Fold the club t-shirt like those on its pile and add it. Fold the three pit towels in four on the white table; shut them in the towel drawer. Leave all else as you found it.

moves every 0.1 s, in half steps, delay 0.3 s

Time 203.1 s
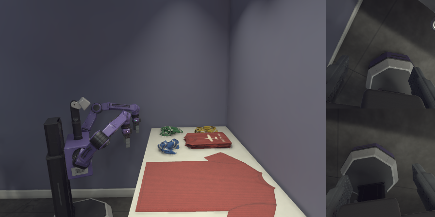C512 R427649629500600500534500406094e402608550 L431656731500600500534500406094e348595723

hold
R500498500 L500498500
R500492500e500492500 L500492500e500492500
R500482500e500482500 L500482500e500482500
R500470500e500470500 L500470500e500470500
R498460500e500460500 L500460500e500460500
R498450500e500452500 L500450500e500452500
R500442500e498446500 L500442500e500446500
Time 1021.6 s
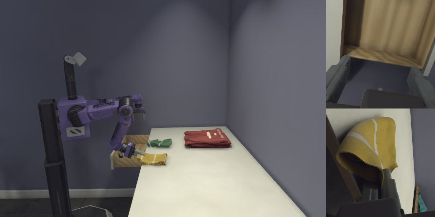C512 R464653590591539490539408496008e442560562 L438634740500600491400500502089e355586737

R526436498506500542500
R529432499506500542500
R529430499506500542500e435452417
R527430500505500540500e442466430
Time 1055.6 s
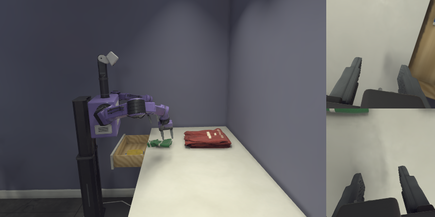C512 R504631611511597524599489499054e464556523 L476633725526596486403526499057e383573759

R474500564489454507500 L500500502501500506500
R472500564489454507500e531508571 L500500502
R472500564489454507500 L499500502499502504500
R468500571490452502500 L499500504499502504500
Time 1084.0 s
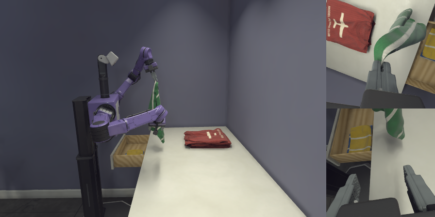C512 R485603581485564576599509512068e423578494 L486533649531595500405531502002e437525713

hold
hold
hold
hold
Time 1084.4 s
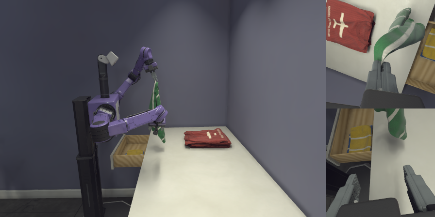C512 R485603581485564576599509512068e423578494 L486533649531595500405531502002e437525713

hold
hold
hold
hold
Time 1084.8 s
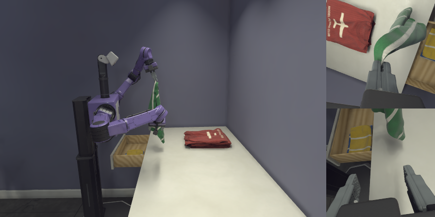C512 R485603581485564576599509512068e423578494 L486533649531595500405531502002e437525713

hold
hold
hold
hold
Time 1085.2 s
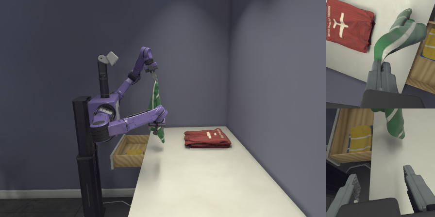C512 R485603581485564576599509512068e423578494 L486533649531595500405531502002e437525713

hold
hold
hold
hold
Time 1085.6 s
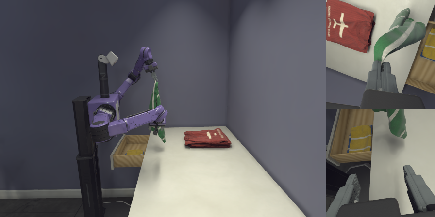C512 R485603581485564576599509512068e423578494 L486533649531595500405531502002e437525713

hold
hold
hold
hold
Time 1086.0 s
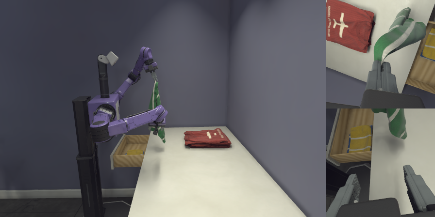C512 R485603581485564576599509512068e423578494 L486533649531595500405531502002e437525713

hold
hold
hold
hold
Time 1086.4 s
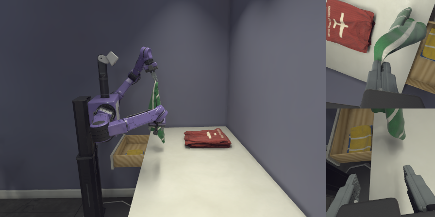C512 R485603581485564576599509512068e423578494 L486533649531595500405531502002e437525713

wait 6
R500502490498500500500 L506498482498500500500
R500506475494500499497 L515496461494500501500
R500510455490500500500 L525494434491500504500
R500514438485500499495 L531494414487500505500
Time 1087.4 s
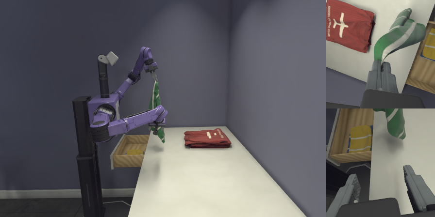C512 R485603581485564576599509512068e423578494 L486533649531595500405531502002e437525713

R500516430484500500500 L535496403483502506500e537508423
R497518427482500500497 L536498399481502505500e536514419
R496520425480500501500 L531500398479502507500e534518418
R498522422480500501500 L529502397479500507500e527518415
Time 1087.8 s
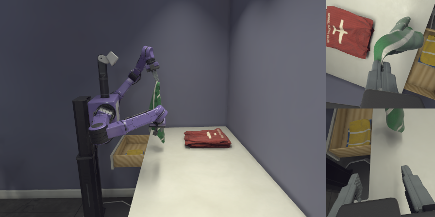C512 R485604577485567573599509512062e421581494 L489533642529596496404529501002e440524705

R496522421480498501500 L524508395479500505500e522520421
R496522421482498500497e482514500 L521520396481500505500e520524429
R492524424480500501500e482514500 L518534401480502503500
R492524430479500499500e482510500 L515550414481502505500
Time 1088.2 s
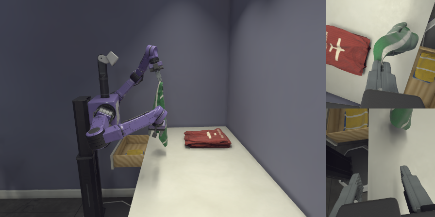C512 R484608563485575565599510510059e418587494 L495532623524596485403524498002e445526691

R491524453479500499500 L511566452483502506500
R491520478481502496500 L506580492488502509500
R492516500485502495500 L503586530492502510500
R493512512489502496497 L502586553496504509500
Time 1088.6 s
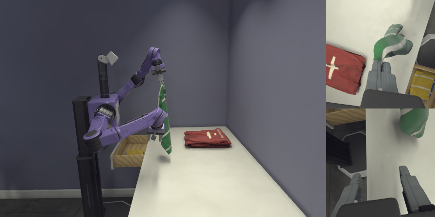C512 R483612550485581556599511509056e414590494 L498537607521594475402521497002e449531681

R494510518491502496500 L501584564498504509500e526552582
R494510518491500498500 L499582564500502508500e519554582
R497510521491500498500 L497580566500502508500e515556579
R498510527 L498576568499502506500
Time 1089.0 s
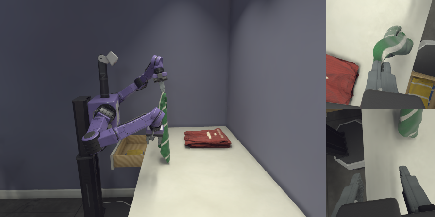C512 R482615548488586549599510507054e413591494 L499551608516594469401516497002e454538690

R498508533494502499500 L499574572499502506500
R497508538496502499500 L500572576499502506500
R499508539496500499500 L500572576e491554574
R499508539496500499500 L500570576499502504500e487556573
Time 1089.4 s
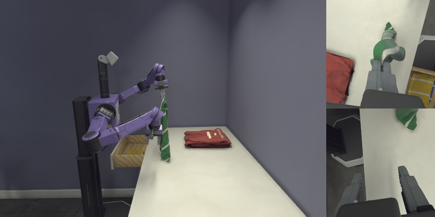C512 R481617551489589545599509507053e413590494 L499565619512594468401512498002e457547704

R499508539496500499500 L500570576499502504500e484558570
R500508541496500499500 L500570576
R498508542496500499500 L500570576499500504500
R498508544496500499500 L500570576499500504500
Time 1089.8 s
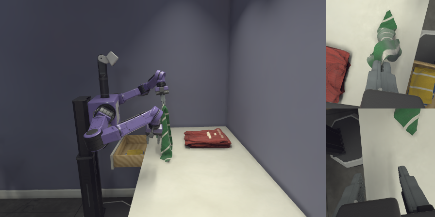C512 R481618556490590542599509506053e416587494 L499575630510594468401510499002e456556717

R498508544496500499500 L500570576499502504500
R499508546496500499500 L500570576499502504500e465552553
R497508548496502499500 L500570576499502504500
R497508548493502497500 L500572576497502505500
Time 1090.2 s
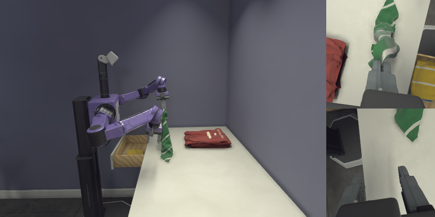C512 R481619564490591540599509505053e420582493 L499588644508594467400508499002e451565728

R496508550493502497500 L500572576
R498510550493502497500 L500572576497500505500
R496510554493502497500 L499570574497500505500e455542537
R496510554493502497500 L499570574
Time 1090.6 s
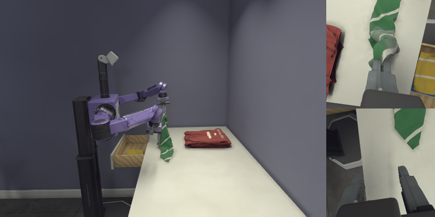C512 R481621571490592537600508505053e425574494 L499599655505594466400506500002e445573737

R495508557493502497500 L500570576497502503500
R495510559493504497500 L500572576497502503500
R496510561493504497500 L500572576497502503500
R494510563491504498500 L500570576497500503500
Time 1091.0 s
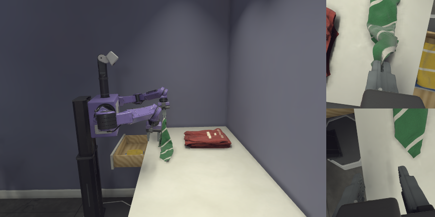C512 R480623581492594532600507503053e432564498 L499612669503593464400503501002e437580744

R493512567491502498500 L500568578497500503500e461526519
R494512569489502496500 L501566580495502503500
R495514573491502496500 L501564582
R496514577491502496500 L501560582496500501500
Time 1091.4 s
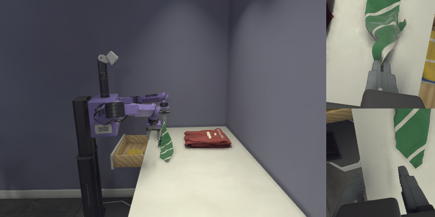C512 R479624591494596528600506501053e442553505 L499624682501592461400502501002e429584749

R496514579488502495500 L501558584496500501500
R496516579486502493500 L501554582496500501500
R496514569488502493500 L500542568496500501500
R496512554490502494500 L499528549
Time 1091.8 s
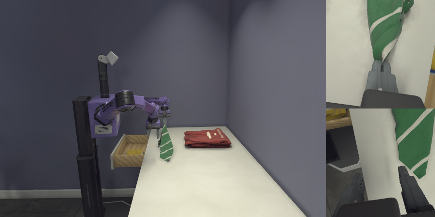C512 R479626601496597523600505499053e452543517 L499634694499591459400500502002e423588752

R498506533 L500514527
L500504510
L500500502500500500500
hold
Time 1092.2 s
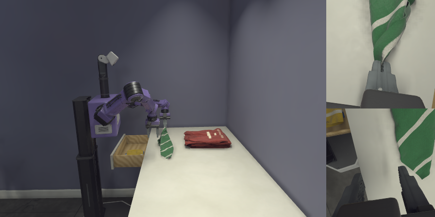C512 R478629615500599514600501498053e460536534 L500643707499590457400500502002e419589754

hold
hold
R498508517e511508514
R498516533
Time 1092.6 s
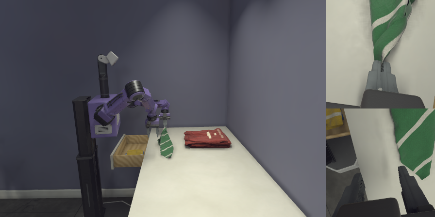C512 R478630617500599514600500498053e461535537 L500643709499590457400500502002e419589754

R495526559
R496532577
R493538590
R492540595e534518601
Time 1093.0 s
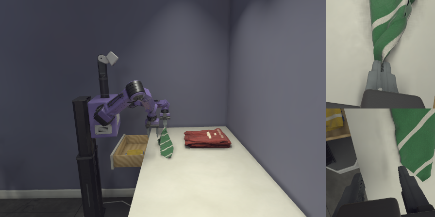C512 R477631619500599514600500498053e462536539 L500643709499590457400500502002e419589754

R490542595503500495500e528518600
R492542595504500491500e518516603 Le498506499
R492542595505502486500e507512605
R493542592507502486500
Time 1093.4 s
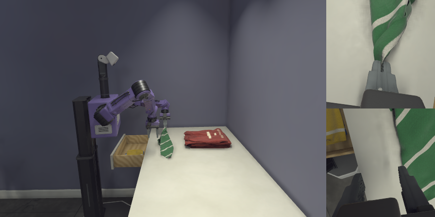C512 R477636632500599513600500498053e468537555 L500643709499590457400500502002e419589754

R493536576505502486500
R495526557506502490500
R497514532
hold
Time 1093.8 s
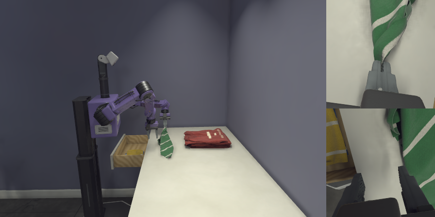C512 R475644648506599515600494497053e470540572 L500643709499590457400500502002e419590754

hold
R500500500500500498500
hold
R500500500
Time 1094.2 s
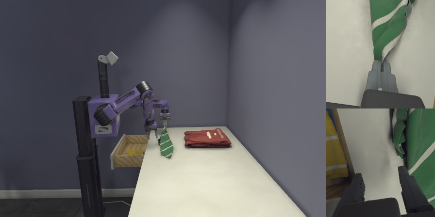C512 R475647655510598517599490496053e469541580 L500643709499590456400500502002e419590754

R500500500500500500500
R506498501502496501495
R515498503507490504500
R526496504512484507495
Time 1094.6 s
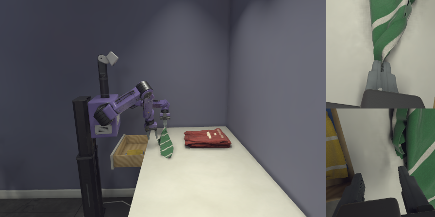C512 R475647655511598517599489496053e469540581 L500643709499590456400500502002e419590754

R537496508519476510500
R541496509523472511495
R541496509526468512500
R535498508526468512494
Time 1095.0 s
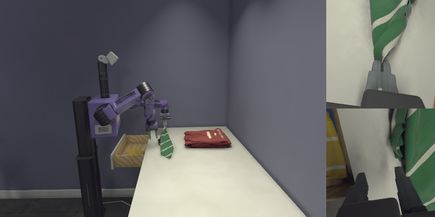C512 R476647656509598519600491499043e471543578 L500643709499590456400500502002e419590754

R527498510526468512500
R520508514521472511495
R515526519514482507500e514566489
R511536520e510554508
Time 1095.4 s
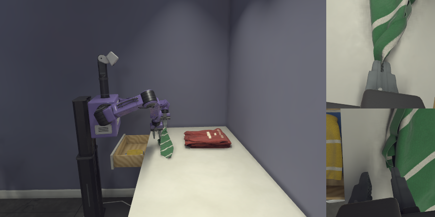C512 R483646658497594534599497517032e477554566 L500643709499590456400500502002e419590754

R506536517e506534517
R503526512e503520514
hold
hold
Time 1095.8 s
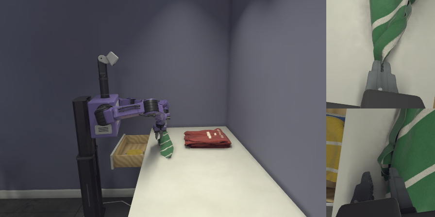C512 R486649660487590541596500529027e480565562 L500643709499590457400500502002e419590754

R500502500
hold
hold
R494508499
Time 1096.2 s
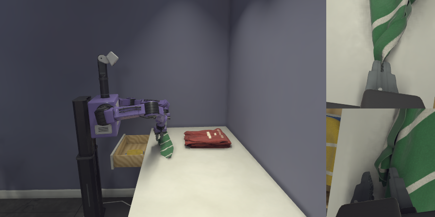C512 R486652662487590542596500529027e480568564 L500643709499590456400500502002e419590754

R488516501
R487522505
R490526509
R493528512
R495526514
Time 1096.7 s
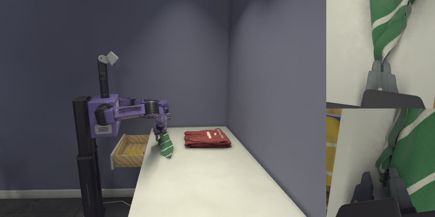C512 R486653662487590542596500529027e480568564 L500643709499590456400500502002e419590754

R498518509
hold
hold
hold
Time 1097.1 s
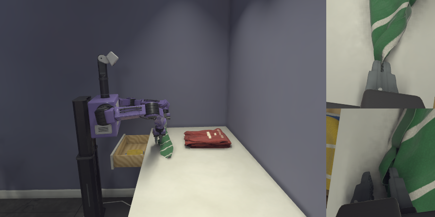C512 R484658664487590542596500529027e480570567 L500643709499590456400500502002e419590754

hold
R496502501500500500495
R492506502500500500491
R492508502
R495508503
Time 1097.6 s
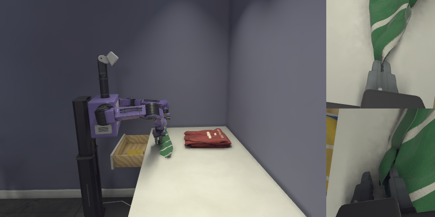C512 R484659664488590542596500529027e480571568 L500643709499590456400500502002e419590754

R497506503
hold
R500502500
R500500500500500500493
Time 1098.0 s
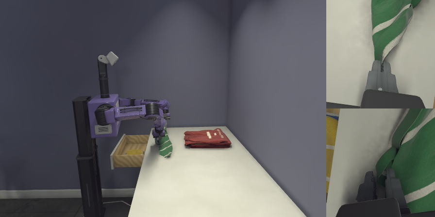C512 R483660664487590542596500529018e480571568 L500643709499590456400500502002e419590754

hold
hold
hold
hold
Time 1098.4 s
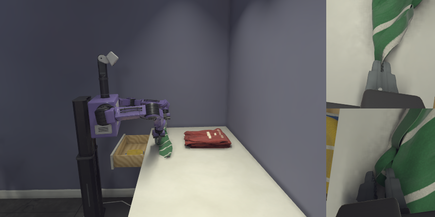C512 R483661665488590542596500529011e480571569 L500643709499590456400500502002e419590754

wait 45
R500500500500500500494
R500500500500500500494
hold
hold
hold
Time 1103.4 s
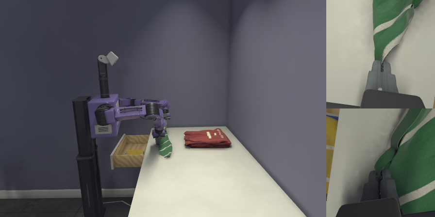C512 R483661665488590542596500529007e480571569 L500643709499590456400500502002e419590754

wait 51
R499488494496504499500 L500494498504500499500
R497474488491510498500 L500490498510500500500
R496452482487514497500 L499478496515500501500
R497436480485518495500e488428501 L498470492516500500500
R497424478481522496500 L498464490518500500500
R498420476479524499500 L497462488518500500500
